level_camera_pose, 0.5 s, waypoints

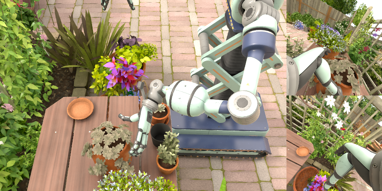R -101 712 1009, 0 100 0, -100 0 4, 96, tips 15 -12 123, 21 106 124, 4 106 125, -13 107 122. L -75 935 536, -81 52 -26, -29 2 96, 96, tips 15 36 106, 21 -130 107, 4 -131 108, -13 -131 104. Camera 1738, 0 79 61, 100 0 0
R475678502500600500400500504096t500500500i500500500m500500500r500500500 L481734384419552474471502596096t500500500i500500500m500500500r500500500

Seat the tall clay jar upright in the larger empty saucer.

L480737384411530466464499593096
